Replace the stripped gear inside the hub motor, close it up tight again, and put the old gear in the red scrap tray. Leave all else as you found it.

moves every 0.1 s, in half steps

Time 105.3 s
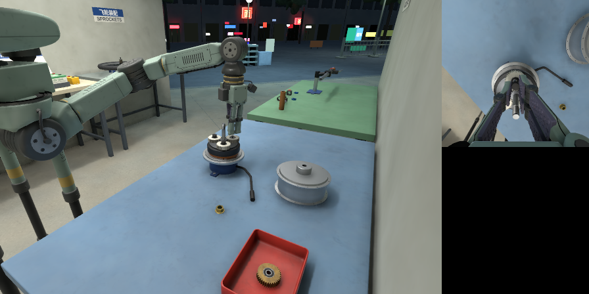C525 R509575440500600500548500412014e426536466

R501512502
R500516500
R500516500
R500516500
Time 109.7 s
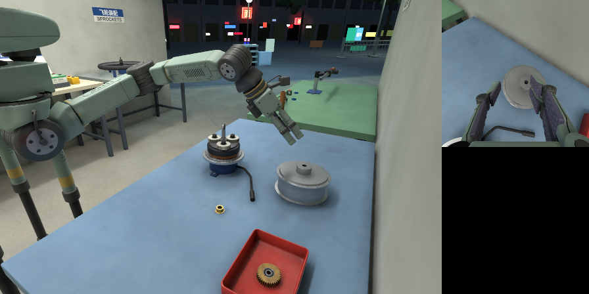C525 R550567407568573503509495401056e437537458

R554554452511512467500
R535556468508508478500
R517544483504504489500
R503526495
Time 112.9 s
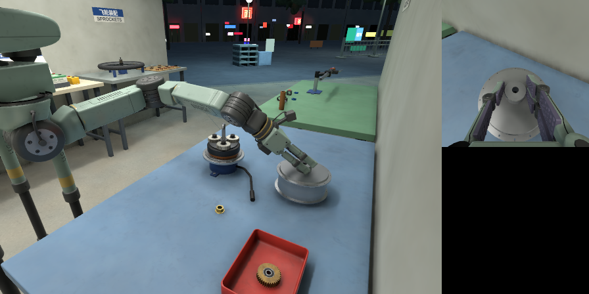C525 R558583400579562502503500400041e441548458

R488414507
R476394515500496497500
R464392522500494500500
R449396530500492500500
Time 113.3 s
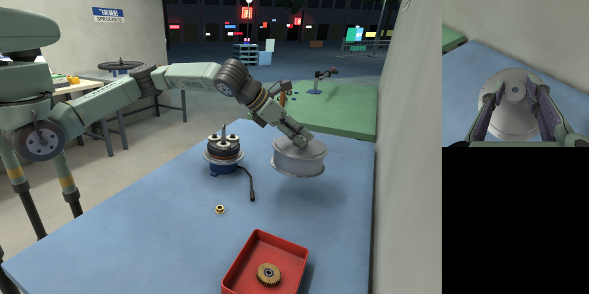C525 R553563404578562504505500400041e437539459

R440408537500492500500
R431416545502490499500e449476532
R423426549500490500500e451494536
R418436551499488498500
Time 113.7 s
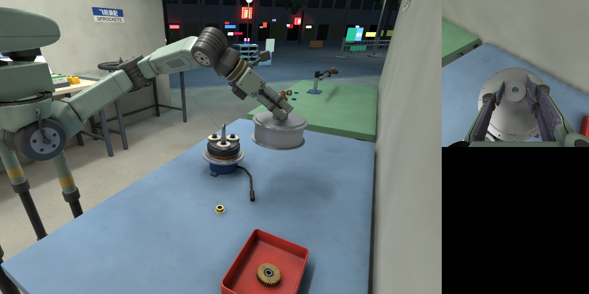C525 R538547412578562509512500401041e427533464

R416444555499486498500
R411452556502486499500
R408460559502486499500
R407470560502486499500
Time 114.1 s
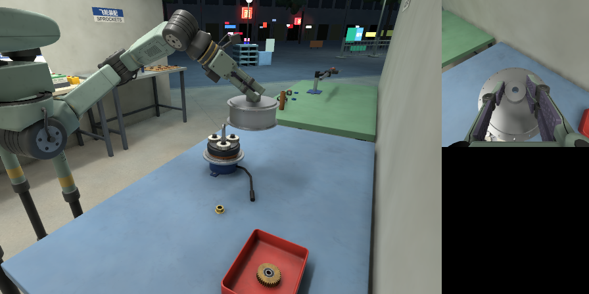C525 R520539424577562517521500402041e412529471

R405478561499486498500
R413488555499486498500
R425502547500488497500
R450518531502492499500
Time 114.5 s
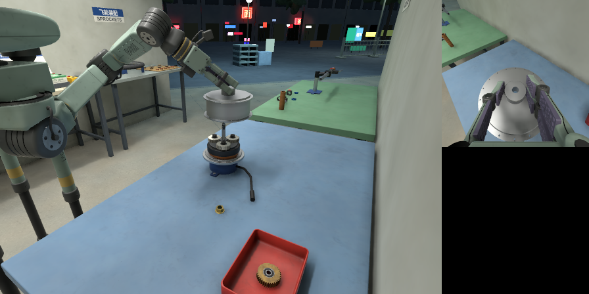C525 R503538434576561523530500405041e396530477

R473532518
R491554508
R497566503
R499556498
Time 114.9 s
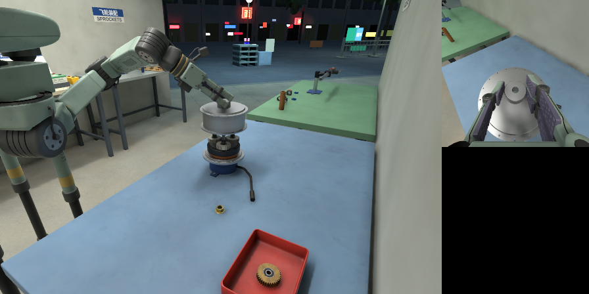C525 R501550435575561524530500405041e392536480

R499534498
R497514500
hold
hold
hold
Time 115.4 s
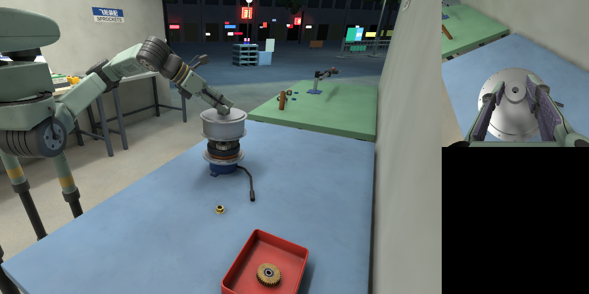C525 R501553435575561524530500405041e391539481

hold
hold
hold
R499494498
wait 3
R498508501
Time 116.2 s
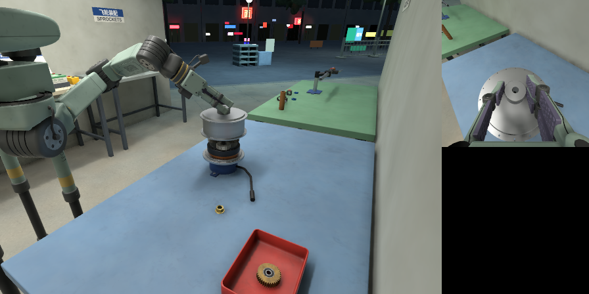C525 R501553435575561524530500405041e391538481

R498520501
R497528500
R499528498
R497528500
